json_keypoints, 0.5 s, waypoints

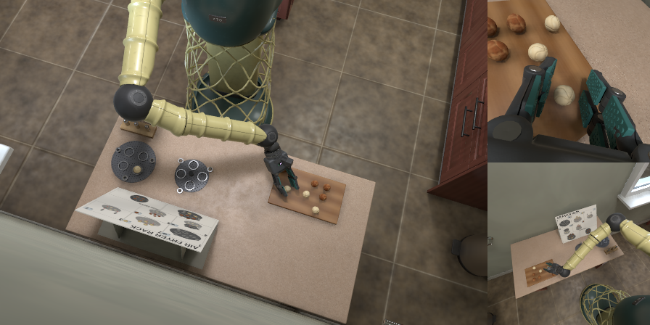R 647 360 48, 58 53 -62, 67 -74 -1, 42. Camera 1051 211 1442, -32 -3 -95, -18 98 3
{"arm": {"points": [577.1, 296.7, 122.7, 626.2, 383.2, 48.6, 667.8, 337.0, 48.3]}}

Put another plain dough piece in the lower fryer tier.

{"arm": {"points": [577.3, 296.7, 122.5, 631.8, 377.1, 48.4, 662.6, 342.8, 48.2]}}
